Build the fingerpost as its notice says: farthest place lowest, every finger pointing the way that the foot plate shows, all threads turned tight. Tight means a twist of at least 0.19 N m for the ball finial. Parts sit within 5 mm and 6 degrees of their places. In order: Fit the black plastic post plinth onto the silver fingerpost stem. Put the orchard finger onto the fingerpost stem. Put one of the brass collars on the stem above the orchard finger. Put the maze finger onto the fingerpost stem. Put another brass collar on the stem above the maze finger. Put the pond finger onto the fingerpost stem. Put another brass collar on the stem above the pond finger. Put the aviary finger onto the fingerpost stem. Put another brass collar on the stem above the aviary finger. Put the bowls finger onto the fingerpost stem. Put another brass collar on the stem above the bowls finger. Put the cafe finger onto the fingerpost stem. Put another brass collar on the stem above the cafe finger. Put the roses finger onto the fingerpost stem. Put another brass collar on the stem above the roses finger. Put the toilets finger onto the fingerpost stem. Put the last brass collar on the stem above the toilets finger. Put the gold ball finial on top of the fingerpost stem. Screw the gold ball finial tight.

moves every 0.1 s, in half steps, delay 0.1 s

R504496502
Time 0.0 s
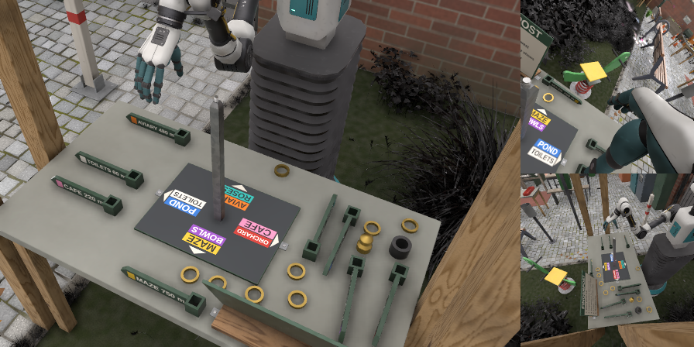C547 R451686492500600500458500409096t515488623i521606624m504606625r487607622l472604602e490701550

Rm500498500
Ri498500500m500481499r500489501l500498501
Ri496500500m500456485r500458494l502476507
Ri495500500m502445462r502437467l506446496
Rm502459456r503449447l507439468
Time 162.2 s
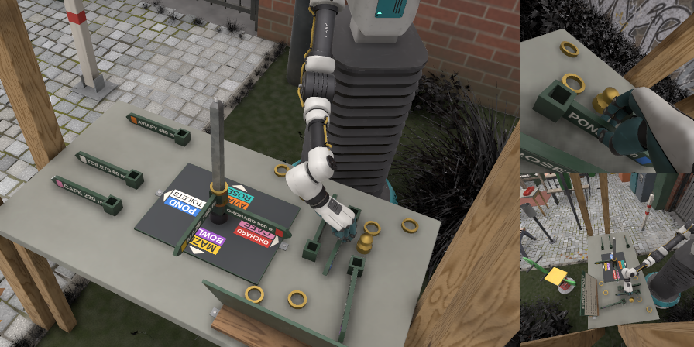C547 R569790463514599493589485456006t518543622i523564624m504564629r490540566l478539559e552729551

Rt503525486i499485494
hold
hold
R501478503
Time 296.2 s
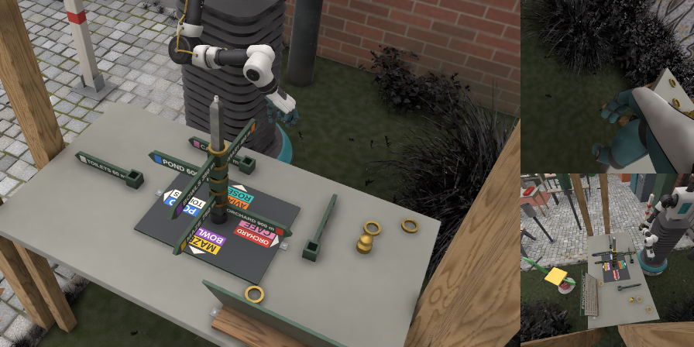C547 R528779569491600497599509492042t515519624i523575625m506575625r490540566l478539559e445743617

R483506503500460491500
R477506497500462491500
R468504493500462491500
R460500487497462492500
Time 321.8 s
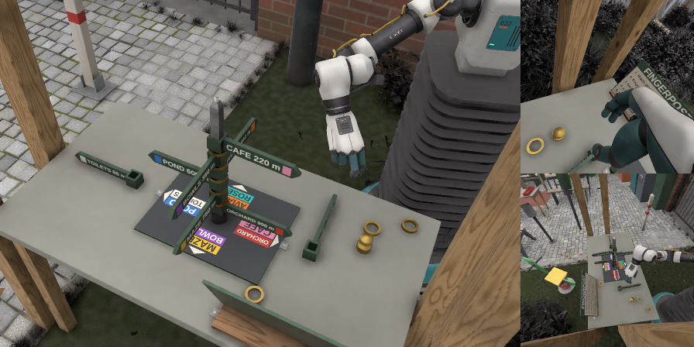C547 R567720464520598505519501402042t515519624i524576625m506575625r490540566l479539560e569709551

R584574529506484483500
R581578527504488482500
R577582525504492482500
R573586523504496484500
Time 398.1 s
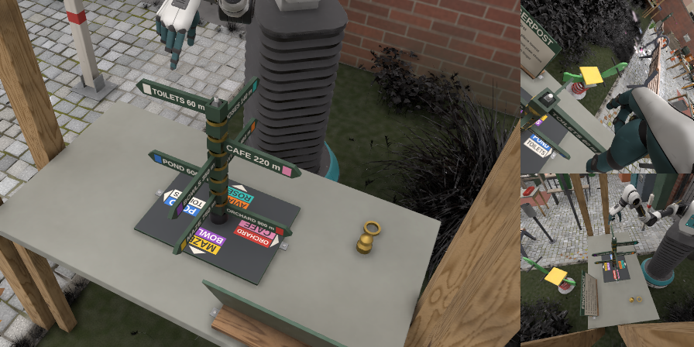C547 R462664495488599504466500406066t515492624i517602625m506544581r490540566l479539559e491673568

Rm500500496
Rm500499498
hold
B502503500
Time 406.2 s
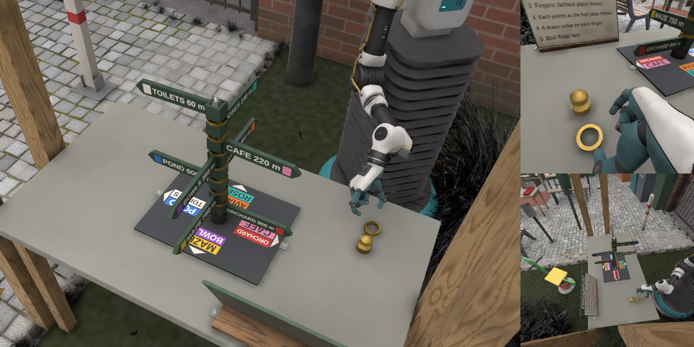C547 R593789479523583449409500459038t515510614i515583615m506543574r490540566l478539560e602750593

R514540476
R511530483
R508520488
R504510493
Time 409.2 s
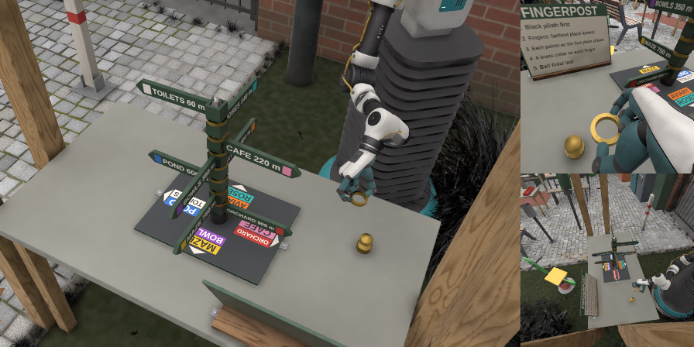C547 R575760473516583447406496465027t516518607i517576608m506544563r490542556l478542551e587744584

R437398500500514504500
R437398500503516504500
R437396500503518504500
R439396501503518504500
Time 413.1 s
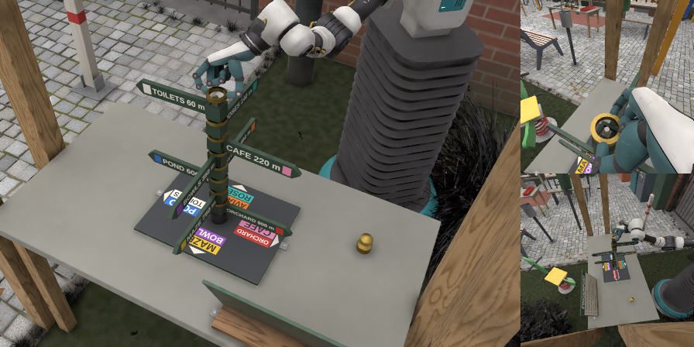C547 R482686479485583446404501528028t516518607i517576608m506545562r490543556l478542551e555687555

R504514504
hold
hold
hold
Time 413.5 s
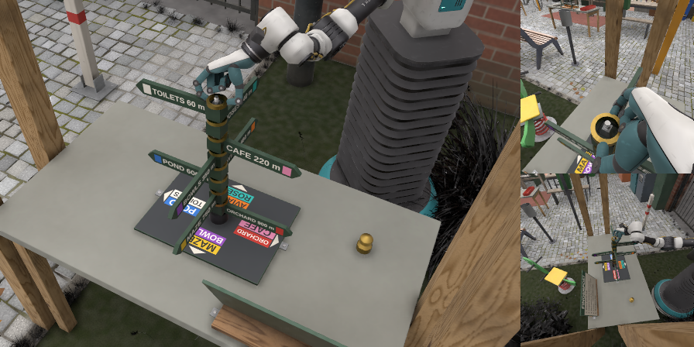C547 R482689479485583446404501528028t516518607i517576608m506545562r490543556l478542551e555689557

Rt501507498i500492498
Rt500502499i500497499
Rt499499500i500501500
Rt499497501i500503501
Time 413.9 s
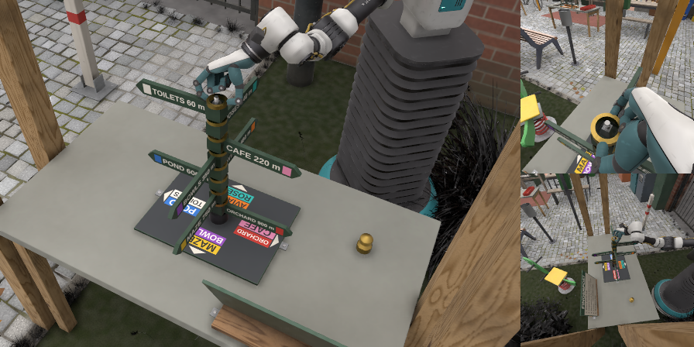C547 R482689479485583446404501528028t517518607i516577608m506545562r490543556l478542551e555689557

Rt499494505i500504505
Rt498492508i500504507m500499505r500498504l500499504
Rt499495506i499505507m500498507r500499504l500499503
Ri499506505m500498508r500498507l501498506
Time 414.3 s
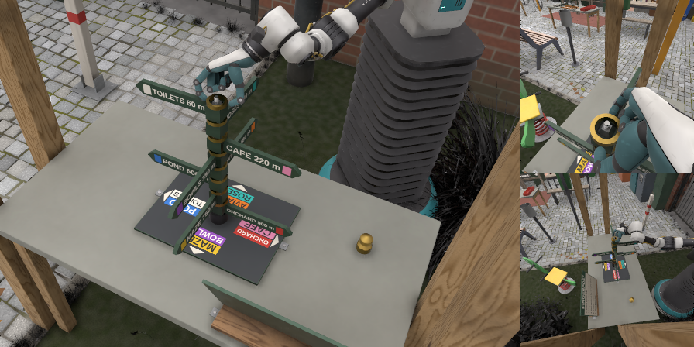C547 R482688480485583446404501528037t515510614i516580614m506544566r490542559l478541553e555689556

Ri498506504m500500506r500499504l500499503
R499502502i498506502m500500505r500500503l500500503
R501498503r500500502l500500502
R505484512m500500502r500500502
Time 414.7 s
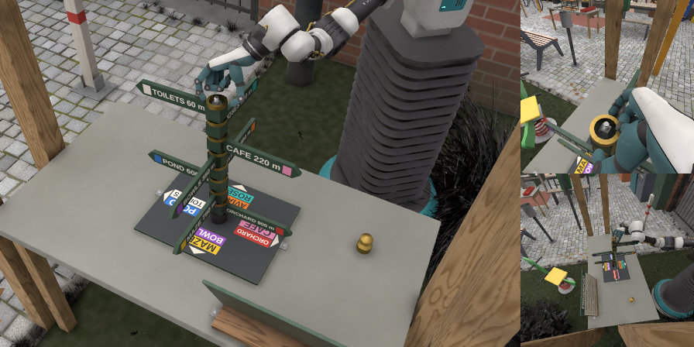C547 R482687480485583446404500528038t515510615i515583616m506543573r490541563l478540557e555689556

R513468522i498505500r500500502
R542462528503496499500i499500499r500500502l501500501
R576474527505492498500i501497498
R601502512508488497500r500499501
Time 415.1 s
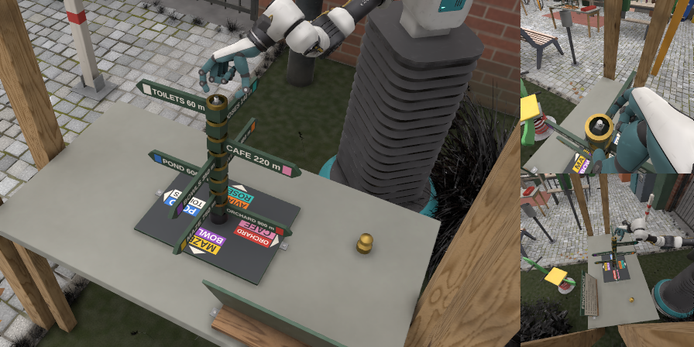C547 R490683484487584447403501526039t515510615i514585616m506543574r490541566l479539559e552691560

R607526500510488498500i501498499
R608544489512486499500
R608552485512484499500
R606554481514482498500
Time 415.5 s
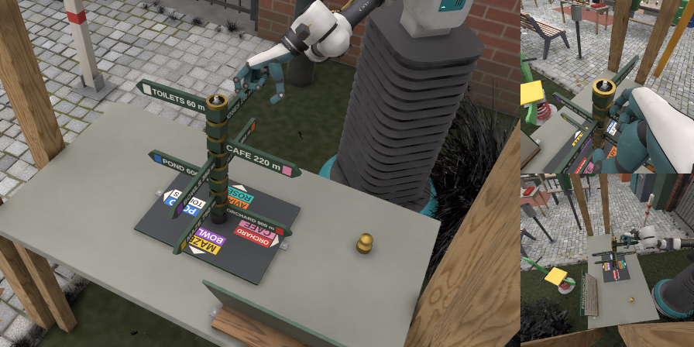C547 R511691482492588452401499517038t515510615i515584615m506543574r490540566l479539559e553700563

R602552479514482498500
R602552475513480500500
R599552471513476500500
R597556468515472501500
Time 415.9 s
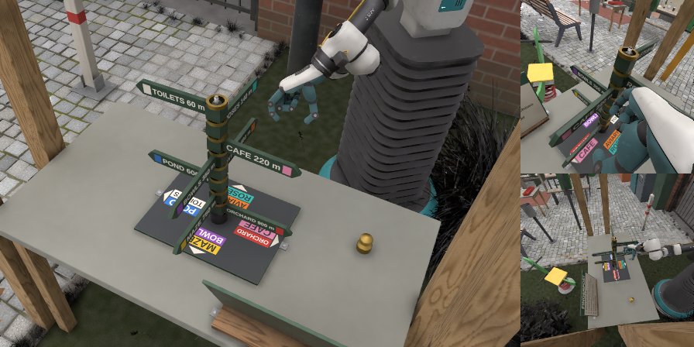C547 R532702477498592460400499502038t515510615i515584615m506543574r490540566l479539559e565710558

R594556464514468503500
R588560463514466503500
R581560462514464503500
R579564463516462504500
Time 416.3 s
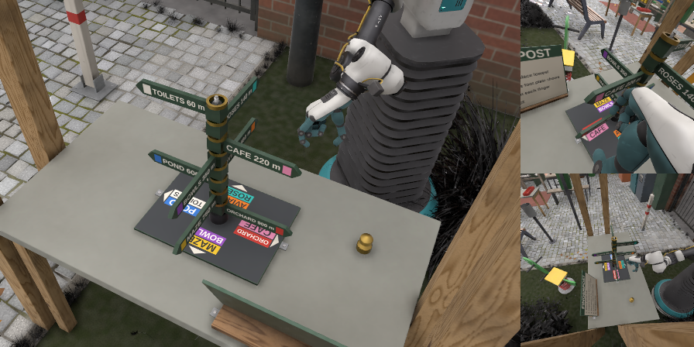C547 R550715469504596471402498479038t515510615i515584615m506543574r490540566l479539559e579717554

R575564466515462505500
R574570468513462504500
R572574473513462504500
R567578478513462506500
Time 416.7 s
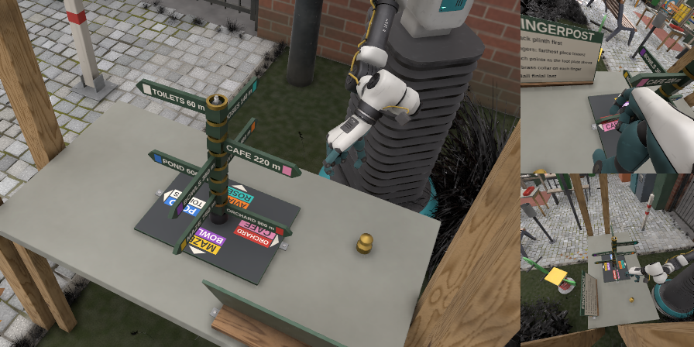C547 R565730463507598483412499453038t515510615i515584615m506543574r490540566l479539559e589722553

R563582480511462505500
R560588483510462507500
R556590486510462507500
R552594490508462506500
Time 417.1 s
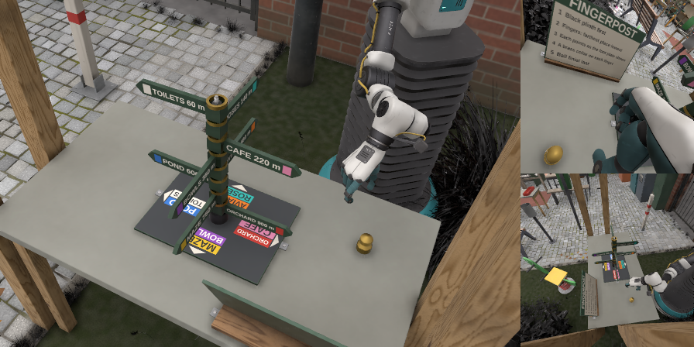C547 R577748459506600493427499431038t515510615i515584615m506543574r490540566l479539559e597727556

R547596490505462507500
R538596495505464507500
R534590495505466507500
R523570498502472505500
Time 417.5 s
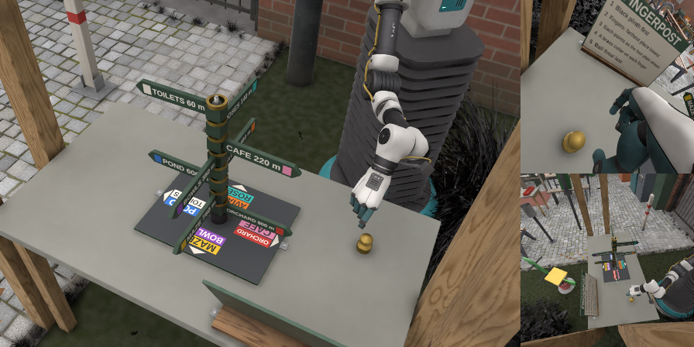C547 R585768457502600499447500415038t515510615i515584615m506543574r490540566l479539559e602731558

R518550500501480503500
R508524502501490503500
R504504502
hold
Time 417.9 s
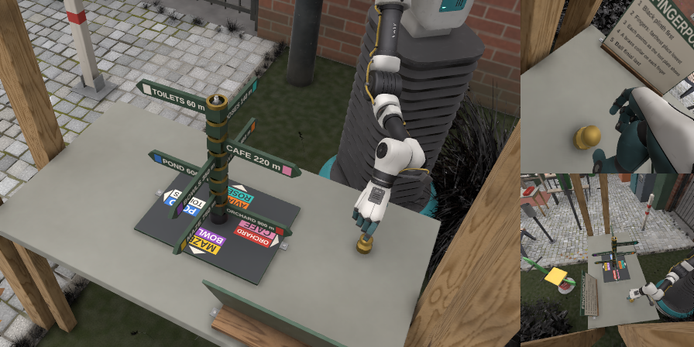C547 R587776457500600500456500410038t515510615i515584615m506543574r490540566l479539559e603732559

hold
hold
hold
R500496500
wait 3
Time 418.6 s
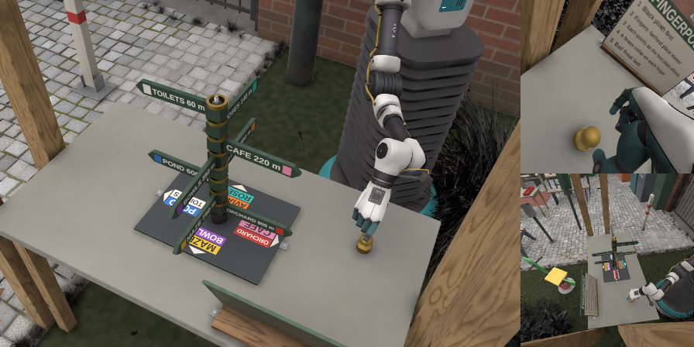C547 R587776456500600500455500410038t515510615i515584615m506543574r490540566l479539559e603731559

hold
Rt500498502i500503504m500500504
Rt503492507i503510509m499502521
Rt499485509i505517509m499523542
Rt499482506i505515505m500555544
Rt498487502i506510501m501553528
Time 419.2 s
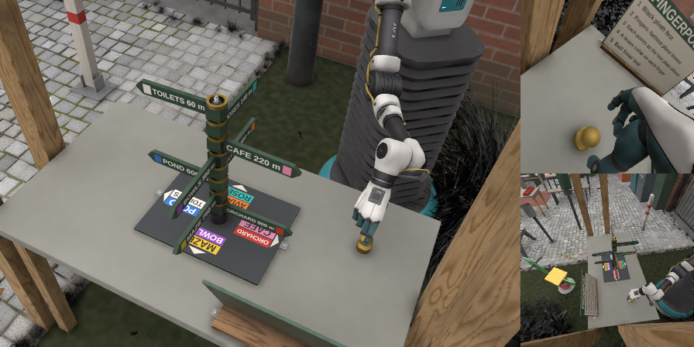C547 R587776456500600500455500410073t515495624i519601625m505565617r490540566l479539559e603731559

Rt501494500m501536509
Rt501497499m501518500
Ri501500500
R502498501t499505501i500495501m500494499
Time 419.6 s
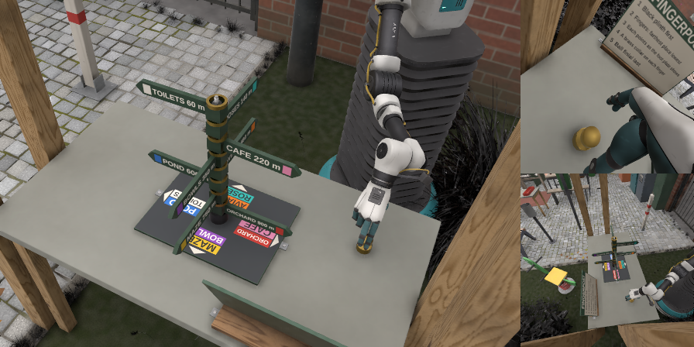C547 R587776456500600500455500410096t516488623i523605624m506605625r490540566l479539559e603731559

R501512503t499517501i500489501m500489500
R500530504i500487500m500488500
R499546506498498499500t500513500i500489500m500488500
R499552506i500490500m500490500
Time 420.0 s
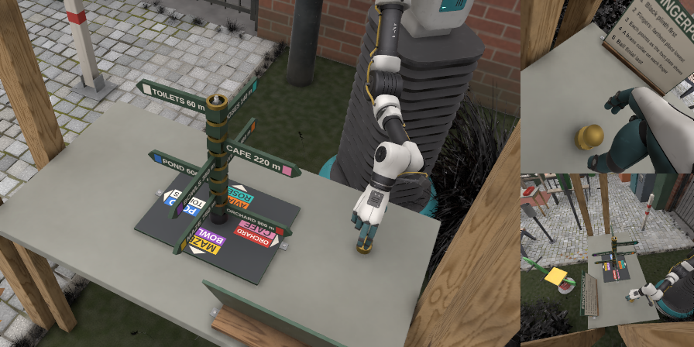C547 R586782457500600500456500410071t515505624i523591625m506591625r490540566l479539559e603732559

R500552504t500504500i500495500m500495500
R501548503i501500500m501500500
R502538501t500507500i501500500m500498500r500500499
R502528501t500501500m500499500r500501500
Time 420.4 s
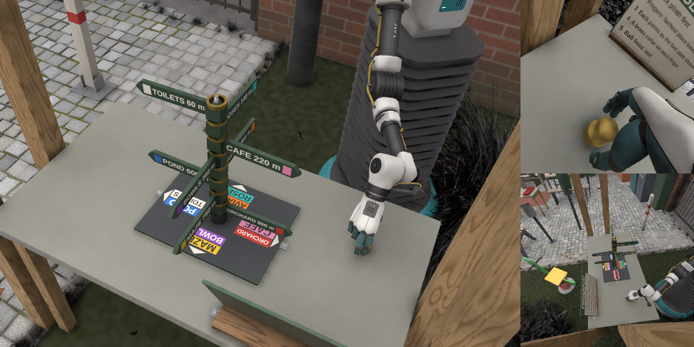C547 R586792457500600500456500410062t515510624i524587625m507586625r490540566l479539559e605731559

R501514503t500504500i500496500m500497500r500500499
Rt500498500i500498500m500499500r500500501
hold
hold
Rt500505500i500495500m500495500
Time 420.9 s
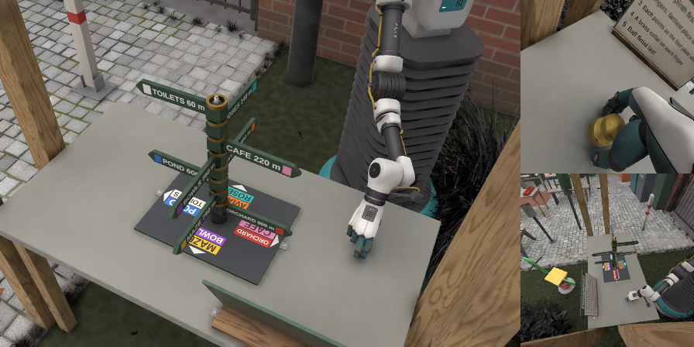C547 R586794457500600500456500410059t515510624i524584625m507584625r490540566l479539559e605731558

Rt500505500
Rt500505500i500495500m500495500
Rt500504500i500495500m500495500
Rt500504500i500495500m500495500
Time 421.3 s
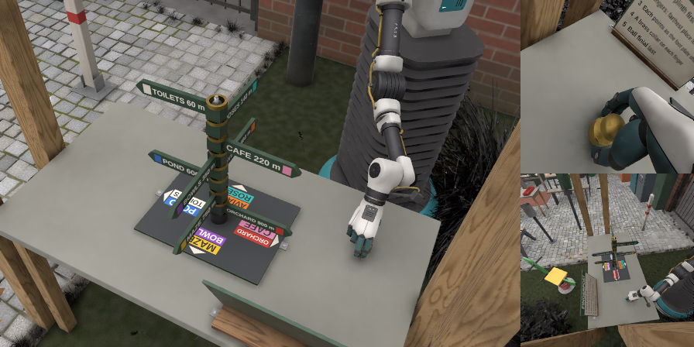C547 R586794457500600500456500410049t515515624i524579626m507579625r490540567l479539559e605731558

Rt500504500i500495500m500495500
Rt500504500i500494500m500495500
Rt500504500i500494500m500495500
Rt500504500i500494500m500499500
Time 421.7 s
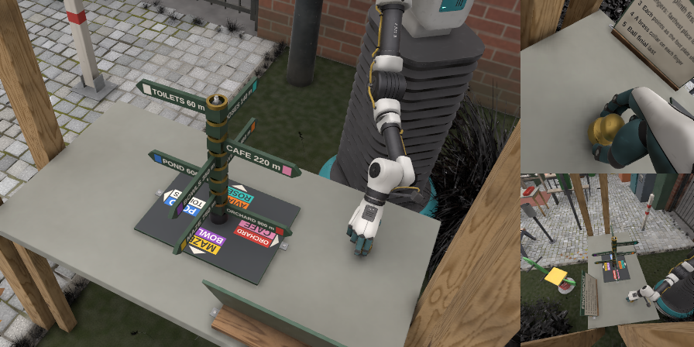C547 R586794457500600500456500410038t515519624i524572626m507572626r490540567l479539559e605731558

Ri499498499m500498499r500500499
Rt501512498i499495499m500494498r500500497l500500498
Rt502519496i498491498m499491497
Rt502520495i499490498m499490497r500500497l501500497
Rt502521495i499488497m500489497r500500497
